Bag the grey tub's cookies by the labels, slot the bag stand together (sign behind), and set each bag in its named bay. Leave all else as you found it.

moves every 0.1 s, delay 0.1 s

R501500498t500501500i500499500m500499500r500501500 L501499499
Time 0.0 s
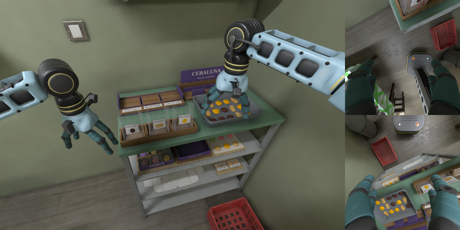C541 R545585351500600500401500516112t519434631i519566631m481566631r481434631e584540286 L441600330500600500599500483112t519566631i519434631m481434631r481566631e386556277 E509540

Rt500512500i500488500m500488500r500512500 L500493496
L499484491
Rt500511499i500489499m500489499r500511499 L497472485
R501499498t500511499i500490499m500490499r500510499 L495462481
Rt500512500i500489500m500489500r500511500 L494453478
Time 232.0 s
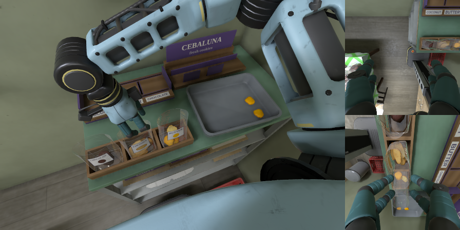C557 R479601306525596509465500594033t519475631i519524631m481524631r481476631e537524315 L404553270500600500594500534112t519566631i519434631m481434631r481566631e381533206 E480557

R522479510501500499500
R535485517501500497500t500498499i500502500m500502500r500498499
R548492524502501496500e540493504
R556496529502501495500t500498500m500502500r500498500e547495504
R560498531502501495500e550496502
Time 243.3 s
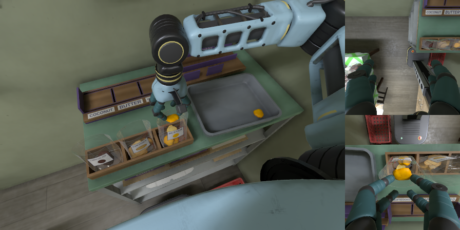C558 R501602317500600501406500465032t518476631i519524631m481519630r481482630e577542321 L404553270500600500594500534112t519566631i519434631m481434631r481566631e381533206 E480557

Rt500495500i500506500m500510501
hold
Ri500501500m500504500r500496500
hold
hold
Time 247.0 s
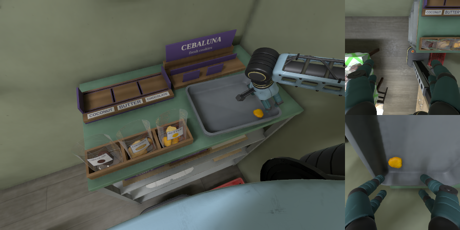C557 R589622343550585517467500594071t518456631i519544631m481544631r481456631e618555286 L404553270500600500594500534112t519566631i519434631m481434631r481566631e380533206 E480557

hold
hold
hold
R499500499
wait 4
R505508501
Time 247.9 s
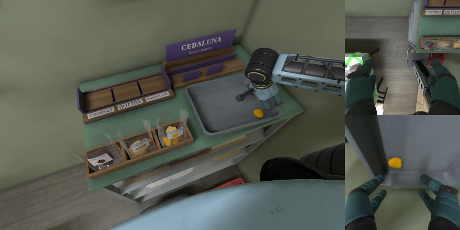C557 R589623343550585517467500594071t518456631i519544631m481544631r481456631e618555286 L404553270500600500594500534112t519566631i519434631m481434631r481566631e380533206 E480557

R509517502
R511526502
R509528501
R505526501501501500500
R502521500
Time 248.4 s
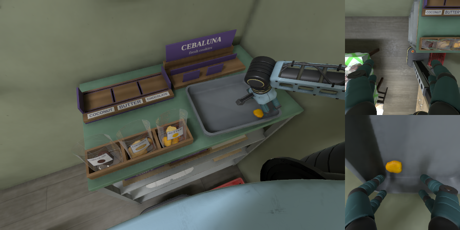C557 R592632344550585517467500594071t518456631i519544631m481544631r481456631e617556287 L404553270500600500594500534112t519566631i519434631m481434631r481566631e380533206 E480557

R500514499
R500506499
hold
Rt500505500i500495500m500494500r500506500
R500500499t500511500i500489500m500488500r500512500
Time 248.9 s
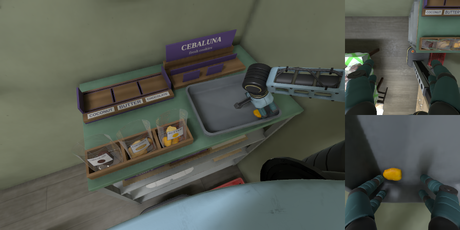C557 R592635345550585517468500595070t518457631i519543631m481543631r481457631e617557289 L404553270500600500594500534112t519566631i519434631m481434631r481566631e380533206 E480557

Rt500511500i500489500m500488500r500512500
Rt500512500i500489500m500488500r500512500
Rt500502499i500497499m500497499r500503499
Rt500504499i500494499m500495499r500505499
Ri500498500m500498500r500502500
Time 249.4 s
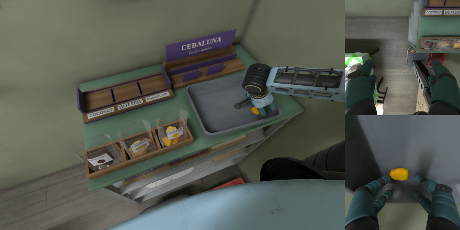C557 R592635345550585517468500595045t518470631i519531631m481530631r481470631e617557289 L404553270500600500594500534112t519566631i519434631m481434631r481566631e380533206 E480557

Rt500504500i500495500m500495500r500505500
Ri500497500m500498500r500502500
Rt500502500i500495499m500496499r500504499
R500500499t500502500i500497500m500498500r500502500
R500501499t500502500i500496500m500496500r500504500
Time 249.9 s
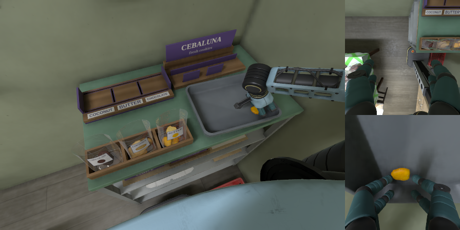C557 R592635345550585517468500595035t518474631i519525631m481525630r481475630e617557289 L404553270500600500594500534112t519566631i519434631m481434631r481566631e380533206 E480557

R500502499t500504501i500496501m500497501
Rt500509500i500496500m500496500r500504500
Rt500505500i500495500m500496500r500504500
Rt501500500i500499500m500495501
Rr500504501
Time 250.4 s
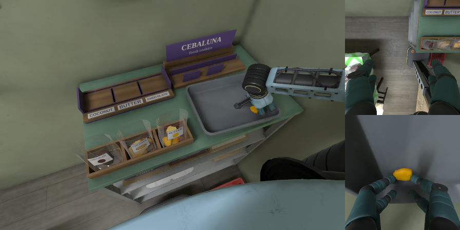C557 R592636345550585518468500595029t518479631i519523631m481520631r481479631e617557289 L404553270500600500594500534112t519566631i519434631m481434631r481566631e381533207 E480557

Rt500499500m500496500r500504501
Rt500503499i500496499m500497499r500501500
Rt500504499i500495499m500497498r500501499
Rt500505499i500494499m500497499r500502499
R501500499m500498499
R501498499
R501495499
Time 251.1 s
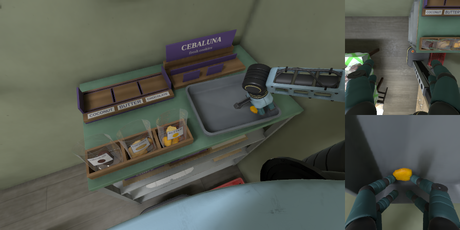C557 R592636345550585518468499595028t518479631i519523631m481514630r481484630e617557289 L404553270500600500594500534112t519566631i519434631m481434631r481566631e380533206 E480557

R501492499
R501487499
R500484499
R500487499
hold
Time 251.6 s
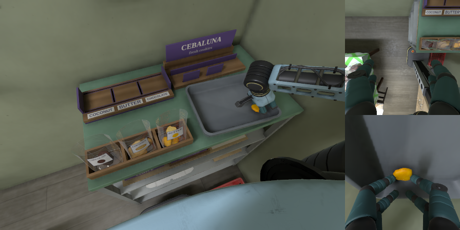C557 R592631344550585517468500595028t518479631i519523632m481514630r481484630e618556287 L404553270500600500594500534112t519566631i519434631m481434631r481566631e380533206 E480557

hold
hold
hold
R500487499
R499474499500499500500
R494458498499497501500
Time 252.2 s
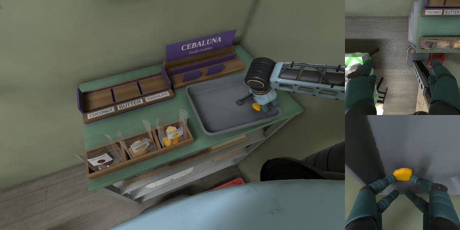C558 R592629345550585518468500595028t518479631i519523632m481514630r481484630e618556286 L404553270500600500594500534112t519566631i519434631m481434631r481566631e380533206 E480557

R487450496497494501500
R475451495495488502500
R464457494494483502500
R456467493493479503500
R453475493492478503500
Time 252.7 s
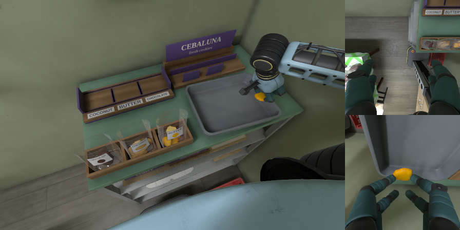C557 R586612344546587519457503590028t518479631i519523632m481514630r481484630e619555285 L404553270500600500594500534112t519566631i519434631m481434631r481566631e380533206 E480557

R452481492491477504500
R452483492491477504500
R451484492491477504500
R451484492492477504500
R451484492492477504500e481487525
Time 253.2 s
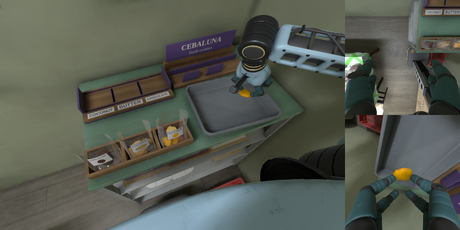C557 R564603341534591522428510569028t518479631i519523632m481514630r481484630e613551295 L404553270500600500594500534112t519566631i519434631m481434631r481566631e380533206 E480557

R452484492492477504500
R452484492491477504500
R452485492491478504500
R452485491491478505500
R452486490492477505500
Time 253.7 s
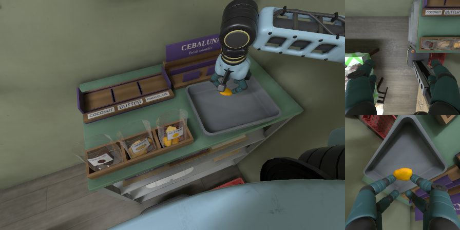C557 R544596338523595520410512542028t518479631i519523632m481514630r481484630e604546306 L404553270500600500594500534112t519566631i519434631m481434631r481566631e380533206 E480557

R453487488492477505500
R454489486492477504500e474489519
R455491483491477504500
R456494481491477504500
R457496477491478505500
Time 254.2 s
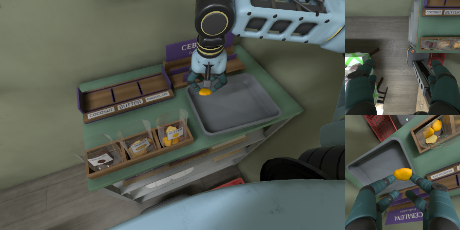C558 R524592332512598514401510509028t518479631i519523632m481514630r481484630e592542314 L404553270500600500594500534112t519566631i519434631m481434631r481566631e381533206 E480557

R458499473492478505500
R459501470492478505500
R461505469492478504500e471499513
R465513473493480504500
R472523477494484503500
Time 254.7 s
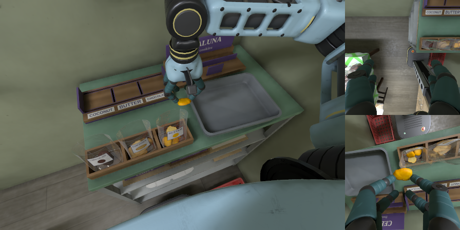C558 R508591323504600506402505480028t518479631i519523632m481514630r481484630e583542318 L404553270500600500594500534112t519566631i519434631m481434631r481566631e381533206 E480557

R482529485496489503500
R492528492
R498519497
hold
hold
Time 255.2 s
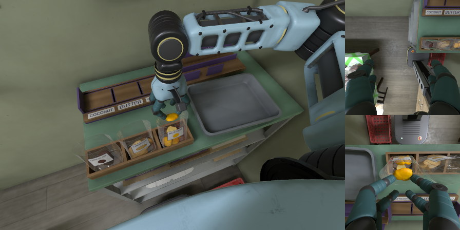C558 R500602317500600500406500465028t518479631i519523632m481514630r481484630e577546321 L404553270500600500594500534112t519566631i519434631m481434631r481566631e381533206 E480557

R501500499
hold
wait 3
R503500499
hold
hold
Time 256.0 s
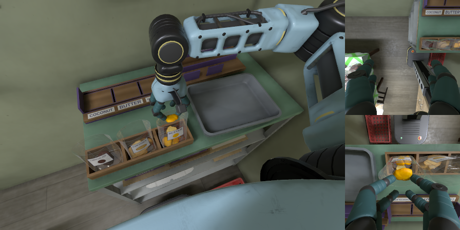C558 R501602317500600501406500465028t518479631i519523632m481514630r481484630e577546321 L404553270500600500594500534112t519566631i519434631m481434631r481566631e381533206 E480557

hold
hold
hold
hold
Rt500502500i500495499
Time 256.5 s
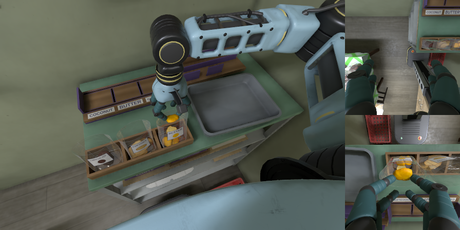C558 R501602317500600501406500465028t518479631i519523632m481514630r481484630e577546321 L404553270500600500594500534112t519566631i519434631m481434631r481566631e381533206 E480557

Rt500501500i500498500
Rt500499500i500501500m500501500r500499500
Rt500497500i500503500m500503500r500497500
Rt500495500i500505500m500506500r500494500
Rt500492500i500508500m500513501r500488501
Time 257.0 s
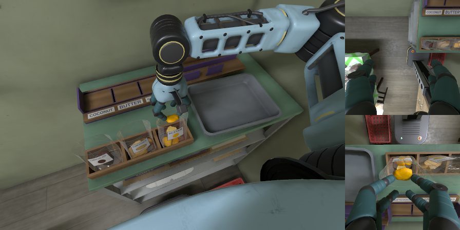C558 R501602317500600501406500465032t518477631i519525632m481515630r481483630e577546321 L404553270500600500594500534112t519566631i519434631m481434631r481566631e381533206 E480557

Ri500505500m500513501r500489501
hold
Rt500499500r500495500
Ri500500499
hold
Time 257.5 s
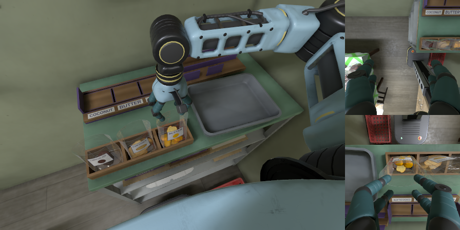C558 R501602317500600501406500465045t518470631i519531632m481528631r481471631e577546321 L404553270500600500594500534112t519566631i519434631m481434631r481566631e381533206 E480557

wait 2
Rm500501500
R501498500t500505500i500496500m500496500r500505500
R501489503m500497500r500504500
R501479508t500511497i500484496m500484496r500516496
R503476523t500506500i500495500m500496500r500505500
R504480539t500504501i500496501m500497501r500504501
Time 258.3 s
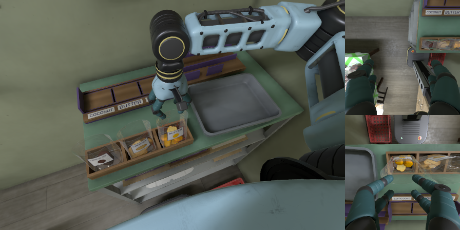C558 R501598318500600501406500465027t518478630i519522630m481521629r481479630e578545321 L404553270500600500594500534112t519566631i519434631m481434631r481566631e381533206 E480557

R505486554t500500501r500499501e498496500
R506489564t500510496i500484495m500484495r500516494e495496501
R506490569t500501500i500498500m500498500r500502500e491496502
R506489570t500506499i500492498m500492498r500508498
R506489568501501500500t500496502i500506503m500506503r500494503
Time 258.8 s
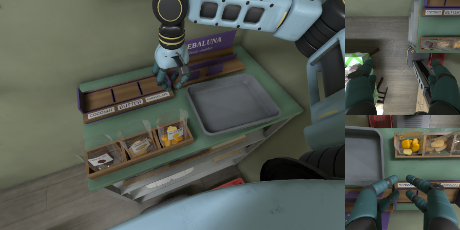C558 R502593342500600499406500465015t518484630i519514629m481514629r481486629e576543321 L404553270500600500594500534112t519566631i519434631m481434631r481566631e381533206 E480557

R506490565i500505502m500505502r500495502
R506492558
R505493549i500502500
R504495532m500501500
R502497516
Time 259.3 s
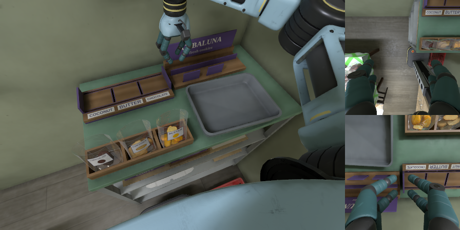C558 R504589366500600499406499466022t518481631i519519631m481519631r481481631e567543323 L404553269500600500594500534112t519566631i519434631m481434631r481566631e381533206 E480557

R501499505
hold
hold
hold
R502500499
B500500501
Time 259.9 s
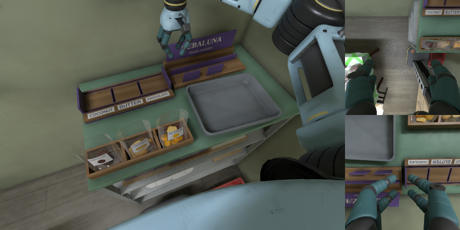C558 R504589369500600500406500466022t518481631i519519631m481519631r481481631e566543323 L404553269500600500594500534112t519566631i519434631m481434631r481566631e381533206 E480557

R504499499 B500500502
R505499499500501500500 B500500504
R507499499 B500500505
R508500499500502500500 B500501506
R510500500 B500501507
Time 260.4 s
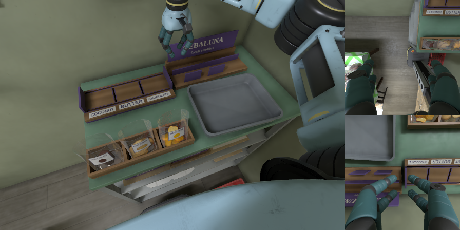C558 R506588369500600500406500467022t518481631i519519631m481519631r481481631e567543323 L404552269500600500594500534112t519566631i519434631m481434631r481566631e381533206 E480557

R512500500500502500500 B500501508
R514499499500502500500e508497499 B500500510
R515499499500503500500 B500500511
R517499499500503500500 B499500512
R518500499500503500500 B499501513
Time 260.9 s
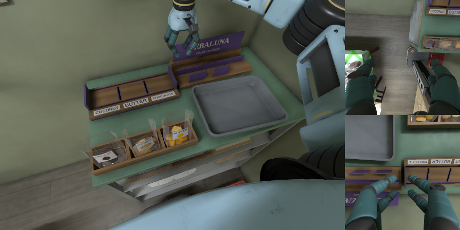C558 R511589369500600500405500470022t518481631i519519631m481519631r481481631e572543322 L404553269500600500594500534112t519566631i519434631m481434631r481566631e381533206 E480557

R519500498500503500500 B500501514
R520499498500504500500 B500501515
R522500499500504500500 B500501516
R524500499500504500500 B500501517
R525499497500504500500 B500501518
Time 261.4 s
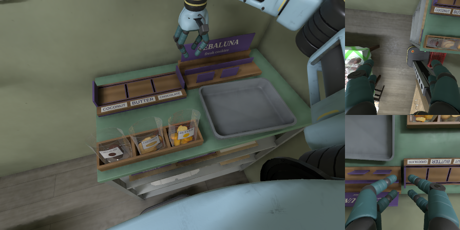C558 R520589369500600501403500475022t518481631i519519631m481519631r481481631e579543320 L404553269500600500594500534112t519566631i519434631m481434631r481566631e381533206 E480557

R526499497500505500500 B499501519
R527499497500505500500 B499501520
R528499496500505500500 B500501521
R529500496499505500500 B500501522
R530500496499505500500 B500501522
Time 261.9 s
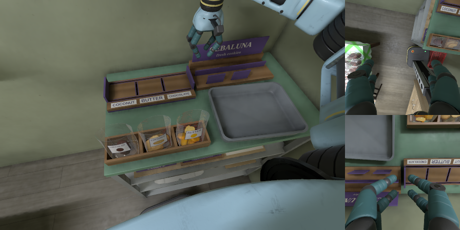C557 R529589368500600501402500481022t518481631i519519631m481519631r481481631e586544317 L404553269500600500594500534112t519566631i519434631m481434631r481566631e380533207 E480557

R531500495500506500500 B500502523
R532499494500506500500e521498487 B500502524
R532499493500506499500e521498486 B499501524
R532499492500506499500e520499486 B499501524
R533500492500506500500e520504486 B499501525
